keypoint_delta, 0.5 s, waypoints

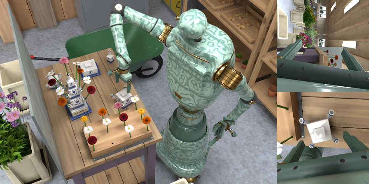R -132 1319 1215, -9 99 -8, -63 1 78, 106. L 423 1547 973, -68 -17 -72, 4 -98 20, 110. Base. Camera 2330, -2 75 66, 100 3 0

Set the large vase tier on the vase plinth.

R529517509476495481473494479 L500500500 B500500500
